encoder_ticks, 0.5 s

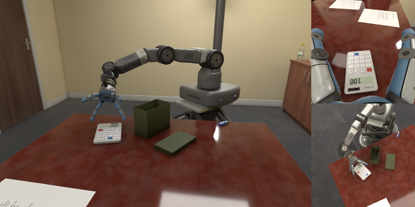R joints 104 75 35 60 63 38, 41 -628 90, 67 -46 -58, -74 -36 -57, 126, tips 0 -95 107, 95 0 109, 0 96 108, -96 0 108. Torso joints 126. Camera 789 -906 390, -78 54 -32, 58 82 -1
3235,2902,2446,2726,2761,2486,126,0,-95,107,95,0,109,0,96,108,-96,0,108,126

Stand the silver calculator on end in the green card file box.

3221,2941,2411,2727,2761,2483,126,0,-95,107,96,0,107,0,97,108,-96,0,107,126
